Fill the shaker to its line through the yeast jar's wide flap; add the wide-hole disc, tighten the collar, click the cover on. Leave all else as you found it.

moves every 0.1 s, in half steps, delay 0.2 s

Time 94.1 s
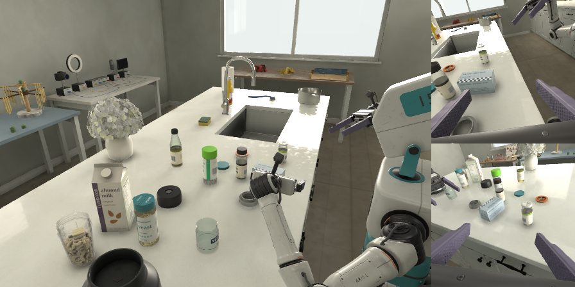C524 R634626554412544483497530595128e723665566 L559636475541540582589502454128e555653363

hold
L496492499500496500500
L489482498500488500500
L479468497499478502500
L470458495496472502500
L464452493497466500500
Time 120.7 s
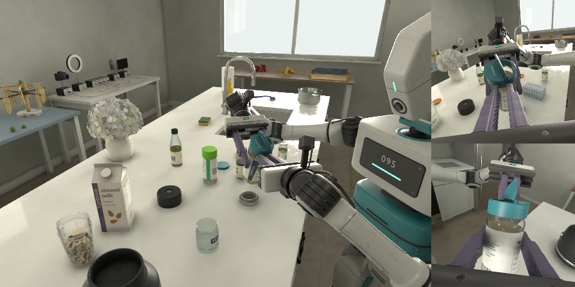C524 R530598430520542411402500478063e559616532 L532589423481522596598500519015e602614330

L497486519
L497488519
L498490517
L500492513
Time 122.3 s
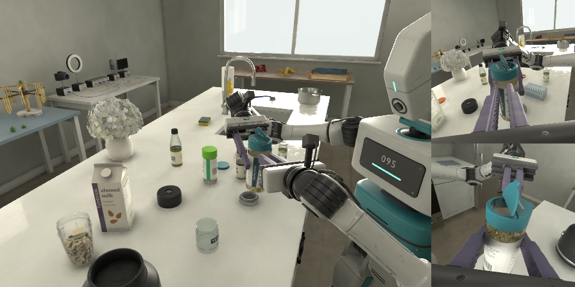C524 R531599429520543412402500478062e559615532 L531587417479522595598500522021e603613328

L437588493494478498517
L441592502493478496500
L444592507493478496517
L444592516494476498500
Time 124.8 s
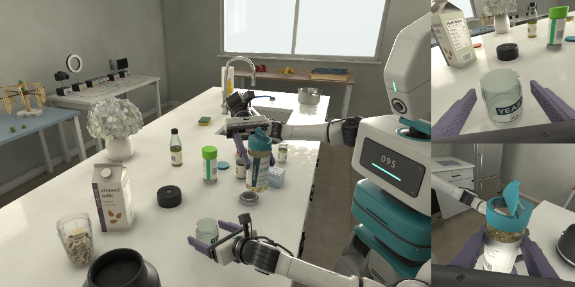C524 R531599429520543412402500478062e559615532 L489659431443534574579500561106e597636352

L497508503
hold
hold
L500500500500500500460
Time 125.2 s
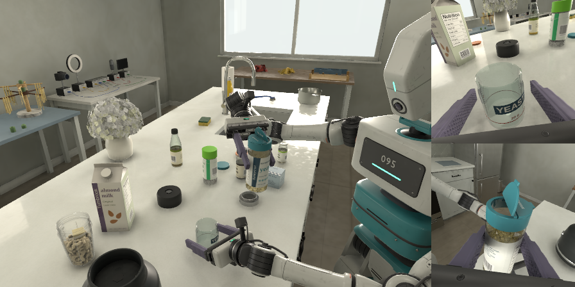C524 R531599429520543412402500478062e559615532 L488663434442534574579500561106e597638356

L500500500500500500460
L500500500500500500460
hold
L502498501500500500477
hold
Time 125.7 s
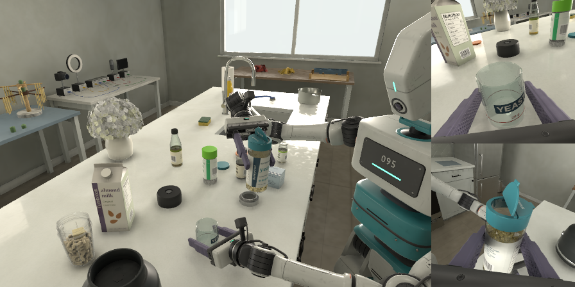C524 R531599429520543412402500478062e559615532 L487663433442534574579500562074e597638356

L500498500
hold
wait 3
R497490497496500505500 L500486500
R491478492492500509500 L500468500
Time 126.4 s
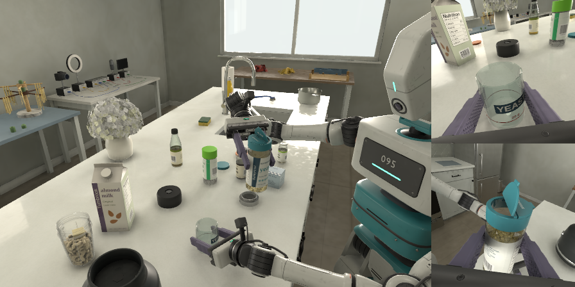C524 R531599429520543412402500478062e559615532 L488663433442534574579500562070e597638356

R484460481488500516500 L503444497
R478444473483502523500 L507424495500502500500
R475438465482502527500 L512412486499504502500
R474434459482504530500 L521410479500506500500
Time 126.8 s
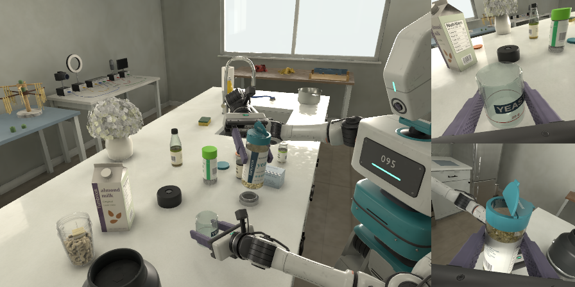C524 R528592427516538409403489478062e558615530 L488654433442534574579500562070e596635353

R477432454483504533500 L535412469502510501500
R479434448483506533500 L544412461502512501500
R481436442484506531500 L548414459500512500500
R484438436485506532500 L554416462500512500500
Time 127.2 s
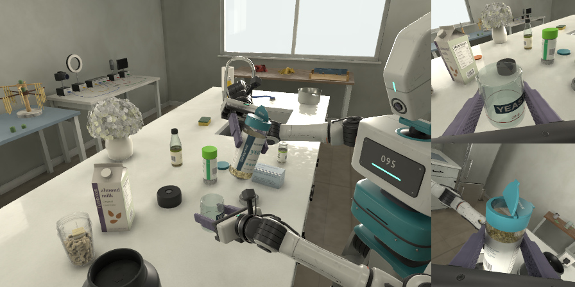C524 R522578417506529404408464484062e554612523 L494635428446534577582500557070e596626345

R486440430487508534500 L558416466502510501500
R489444427487508534500 L561416468501508498500
R492452435487508534500 L564418471501508498500
R492466451487506534500 L567420474500508500500
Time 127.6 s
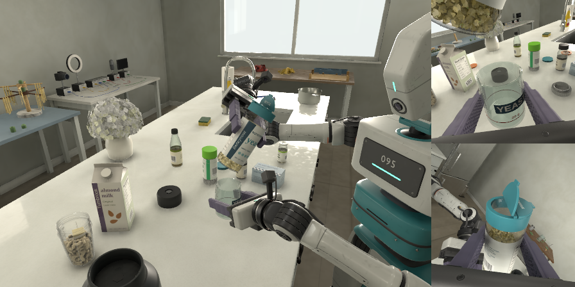C524 R519564402495519402419441493062e550607513 L506616419452534581586500551070e600619334

R492478469488504535500 L569422478500506500500
R495492485488502535500 L572424480500506500500
R498500496488500535500 L572426483
R497502500490500533500 L570430486500504500500
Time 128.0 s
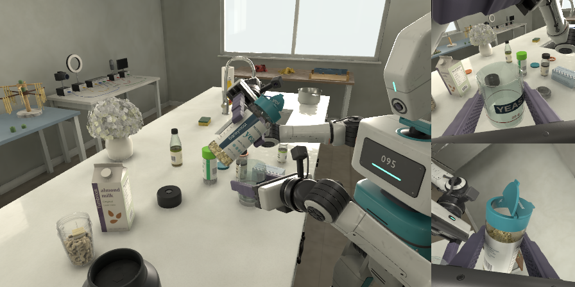C524 R517558393488508401438422502062e549606506 L521599414456535583588500547070e607612324

R499500502490500533500 L557442489
R503498500490500533500 L542458491
R503496500488500532500 L522476495
R504496501488500532500 L508490499
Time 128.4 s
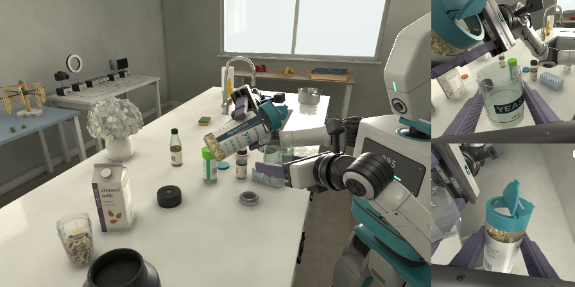C524 R517558392487496401460409509062e549613506 L535585410457535584589500545070e613606318

R504496501492500528500
R504496501494500519500 L500500500
R504496501497500510500
hold
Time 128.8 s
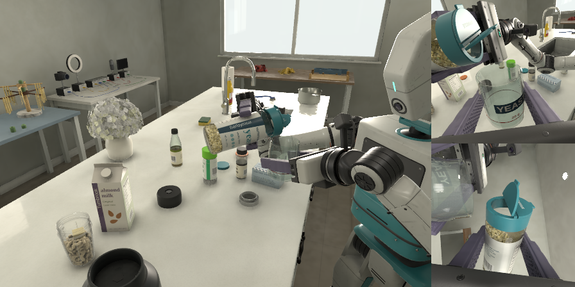C524 R517557393489487402481403515062e551620505 L537583410458535584589500545070e614604317

R500498500
hold
hold
R502500501499500502500
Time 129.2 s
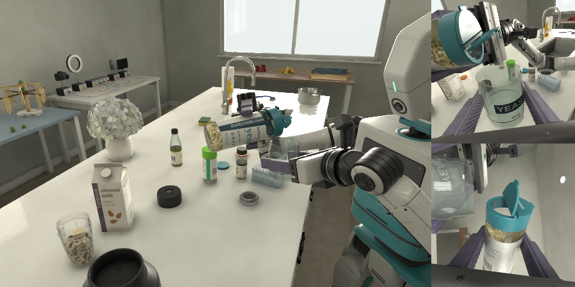C524 R517557393489485402484403516062e551621505 L537583410458535584589500545070e614604317

hold
hold
R500498500
hold
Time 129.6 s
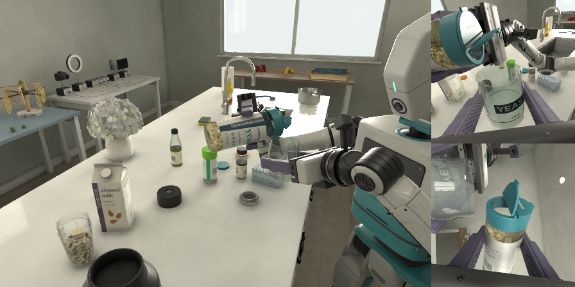C524 R518557393489485402484403517062e551621505 L537583410458535584589500545070e614604317

hold
hold
hold
R507492501497500516500
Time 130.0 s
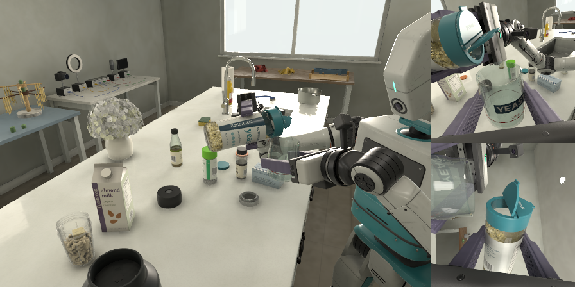C524 R517557393489485402484403517062e551621504 L537583410458535584589500545070e614604317

R513486500491500532500
R514484502488500535500
R513484503488500535500
R515480505488500535500
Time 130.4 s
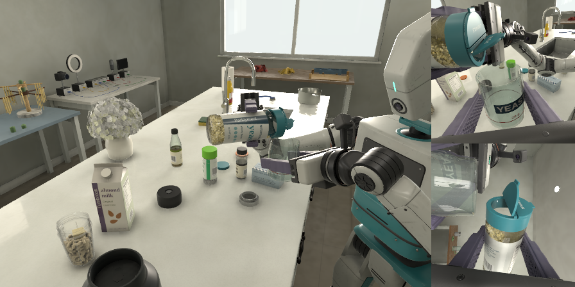C524 R519555393492479402499402521062e551623503 L537583410458535584589500545070e614604317

R515482505490498531500
R510488503494500519500
R503498500
R494506498505500488500
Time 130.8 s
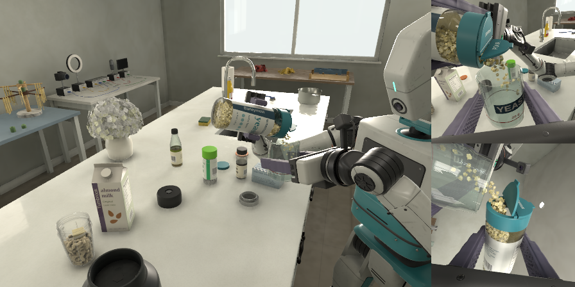C524 R522551394498471404522407528062e553627499 L537583410458535584589500545070e614604317

R488514495508500475500
R487516497510500469500
R489514498509500471500
R493508499504500483500
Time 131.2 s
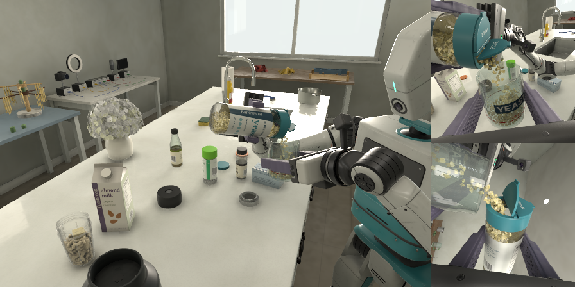C524 R520554393495475403511404525062e552626500 L537583410458535584589500545070e614604317

hold
hold
R502498501500500500500
hold
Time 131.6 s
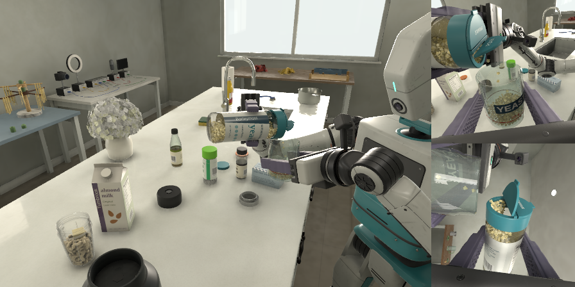C524 R519555393493479403500402521062e552624503 L537583410458535584589500545070e614604317

hold
hold
hold
hold
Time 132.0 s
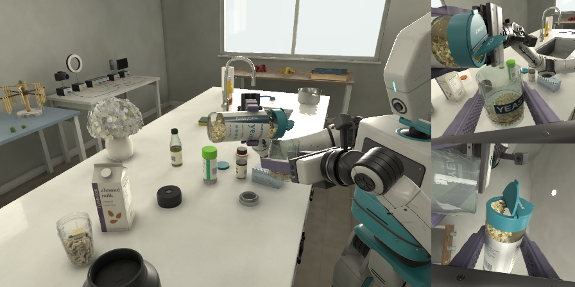C524 R519555393493479403500402521062e552624503 L537583410458535584589500545070e614604317

hold
hold
R507492501495500515500
R513484503490500531500
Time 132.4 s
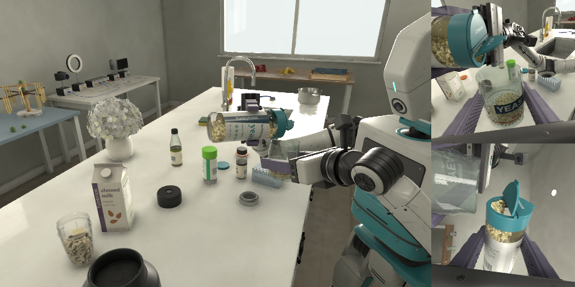C524 R519555393493479403500402521062e552624503 L537583410458535584589500545070e614604317

R516480503488500535500
R516480503490500533500
R510488503494500519500
R502498501
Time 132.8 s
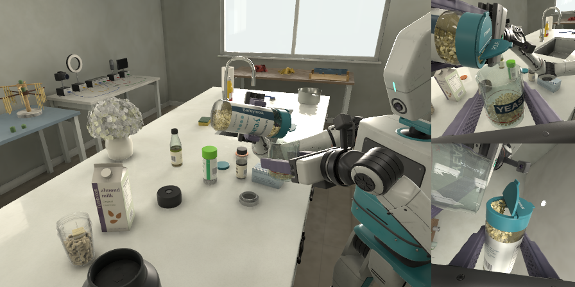C524 R522552394498471404521406528062e552627500 L537583410458535584589500545070e614604317

R493508499503500487500
R487516497509500471500
R485518495512500465500
R488516495510500467500
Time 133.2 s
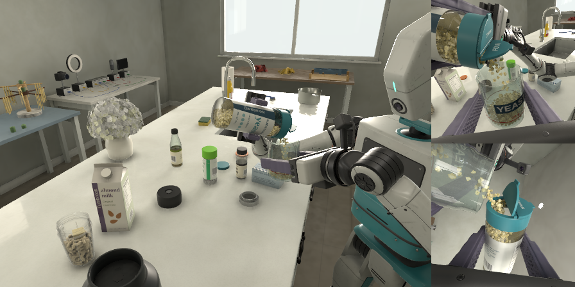C524 R521552394497472404519406527062e553627499 L537583410458535584589500545070e614604317

R494508498506500481500
R497502500
hold
R500498500500500500500
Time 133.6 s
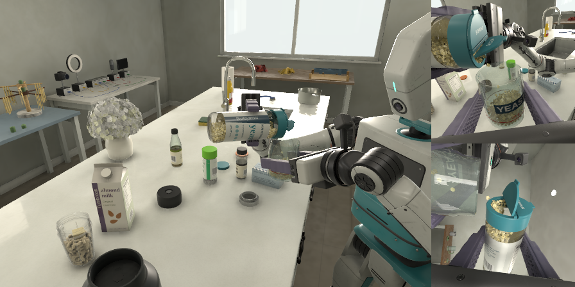C524 R519555393493479403500402521062e552624503 L537583410458535584589500545070e614604317

hold
hold
hold
hold
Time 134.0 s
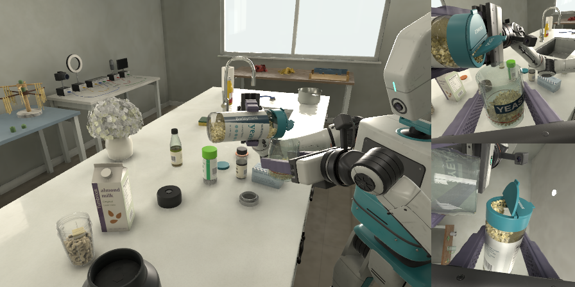C524 R519555393493479403500402521062e552623503 L537583410458535584589500545070e614604317

hold
hold
hold
hold
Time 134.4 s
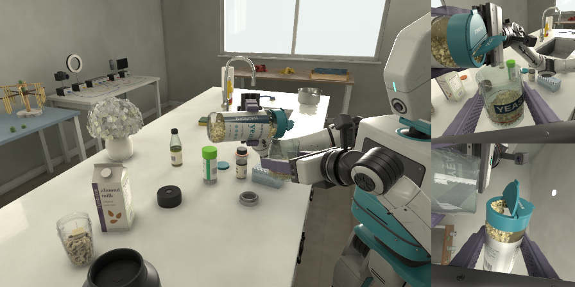C524 R519555393493479403500402521062e552623503 L537583410458535584589500545070e614604317

hold
hold
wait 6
R500502500502500494500e500500497
R497504500505500485500
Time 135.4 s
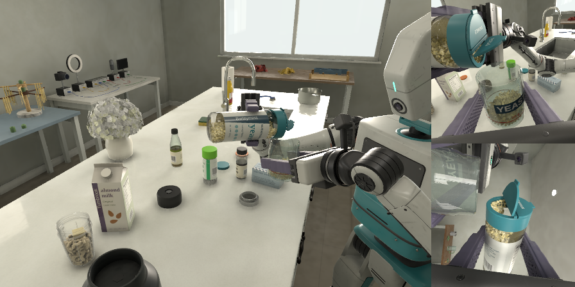C524 R519555393493479403500402521062e552623503 L537583410458535584589500545070e614604317

R494508498507500477500
R493508496509500471500
R493508496510500467500
R496506499510500467500 L499500502
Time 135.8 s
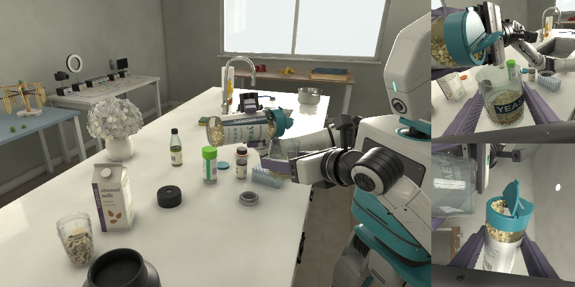C524 R518556393491483402490402518062e551622503 L537583410458535584589500545070e614604317

R494506500510500467500 L494512510502502501500
R497502500512500465500 L486528522
R498500499512500465500 L476548534500502500500
R502498501510500467500 L467562545500502500500
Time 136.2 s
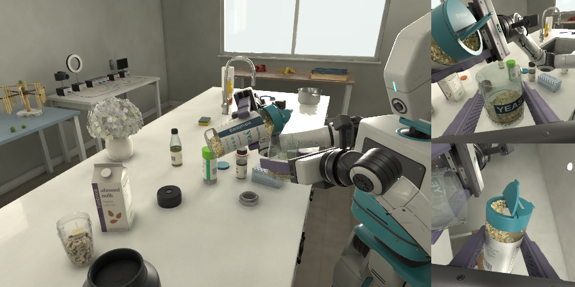C524 R517558392488493401465407511062e550616505 L536584411458534584590500545070e613605318

R503498503510500467500 L461570551500504500500
R506498505512500465500 L462574554500504500500e474530530
R513494516510498467500 L462574554500502500500
R522494530510496467500 L463574552500502500500
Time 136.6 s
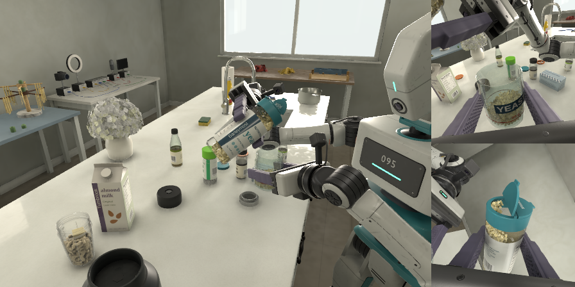C524 R517558392488505401441419503062e549608506 L529597420460534585591500542070e608611323

R529494546510494467500 L463574552500504500500
R537494555509492465500 L463574552500504500500
R544502559510492467500 L463576552500502500500
R548514554512492468500 L463576552500502500500
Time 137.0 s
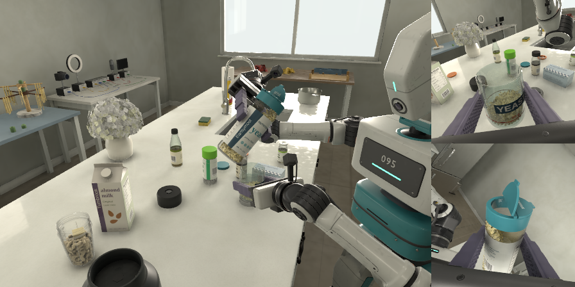C524 R521557398493516402422437495062e549603509 L521614432463534586592500540070e602619332

R549524547512492468500 L463574552500502500500
R550534543513494466500 L461576551500504500500
R551544539513494466500 L464578548
R554550533515494468500 L468580544499502502500
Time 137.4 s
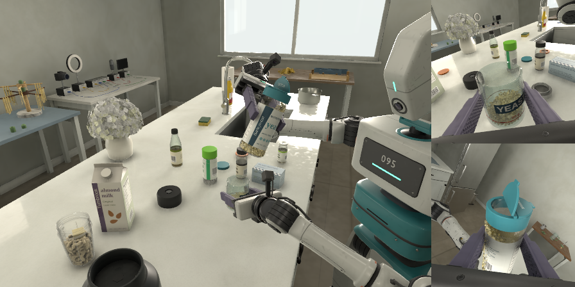C524 R532559410504525403409460486062e551602517 L512631444465534587593500537070e596626344

R553554527516496469500 L477580533
R549554523516496472500 L485576521500500500500
R540546518513498479500 L492564509
R528532511509498487500 L497548503
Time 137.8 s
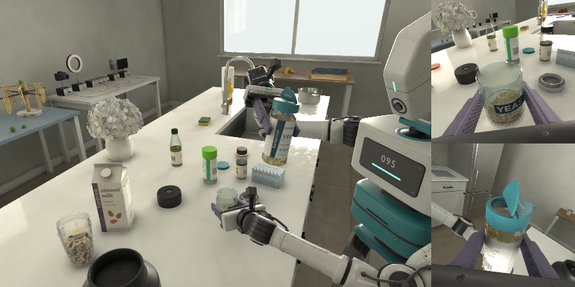C524 R543570418514533407403486481062e554606525 L505649454467534588594500535070e593633359

R515514505505498494500 L500534500
L500522500
R500500500 L501512498
R500500500498500499500
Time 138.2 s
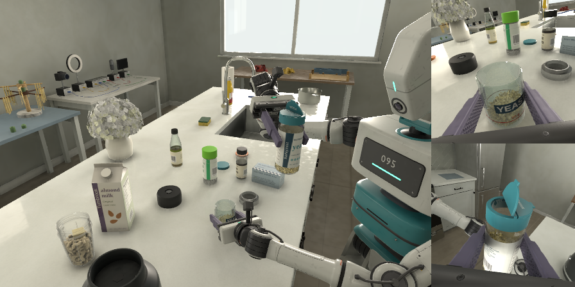C524 R549578421519538409402499479062e556608529 L504661456467534588594500535070e594638364

L500500500
hold
hold
hold
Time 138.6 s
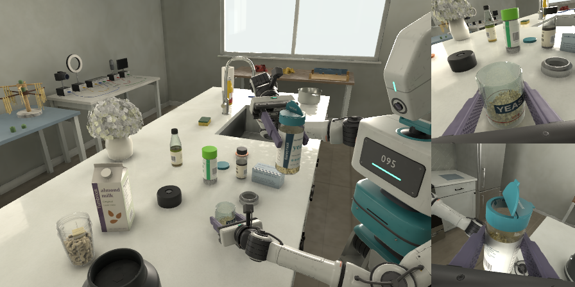C524 R549578421520537409402499478062e556608529 L504663456467534588594500535070e595638364

hold
hold
hold
hold
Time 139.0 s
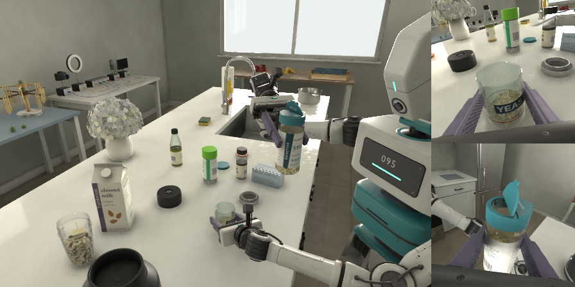C524 R549578421520537409402499479062e556608529 L504663456467534588594500535070e594638364

hold
hold
hold
L500500500500500500536
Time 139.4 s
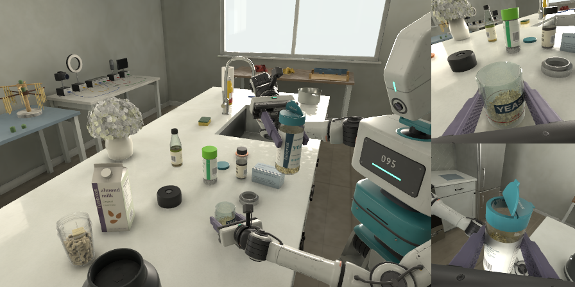C524 R549578421520537409402499479062e556608529 L504663456467534588594500535070e594638364

hold
hold
hold
hold
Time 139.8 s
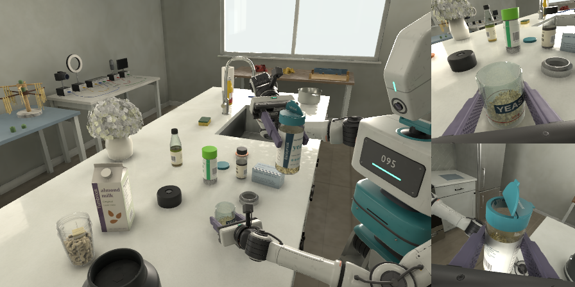C524 R549578421520537409402499479062e556608529 L504663456467534588594500535074e594638364

hold
hold
L504490493
L507472482
L509452471
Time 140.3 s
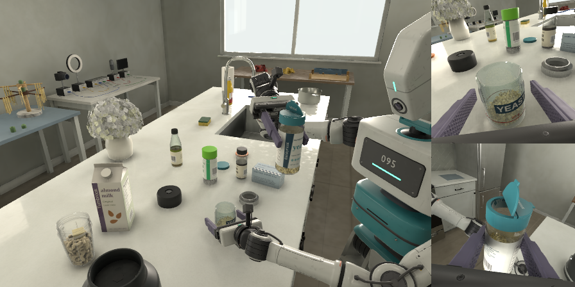C524 R549578421520537409402499479062e556608529 L504663456467534588594500535106e594638364

L514436462
L517428456
L513424454
L506422450502500501500
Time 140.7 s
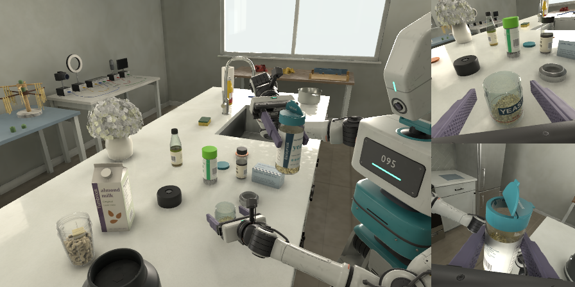C524 R549578421520537409402499478062e556608529 L506653450467534588594500535106e595635356

L497420448504498501497
L489416443506496502500
L481414439506494502500
L483412440507492501500
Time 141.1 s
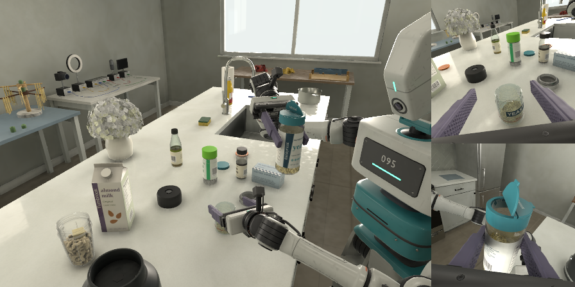C524 R549578421520537409402499479062e556608529 L508636438466533588593500536106e596629346

L489410446507492501500
L497404448506494502500
L506404450506496502500
L515404455506498502500
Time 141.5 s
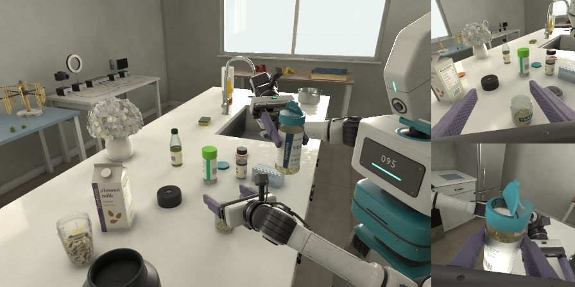C524 R549578421520537409402499479062e556608529 L504616425461528588591499541103e597621339

L522402459507498504496
L530402465507500504500
L539404470506502502500
L546406474505502504500
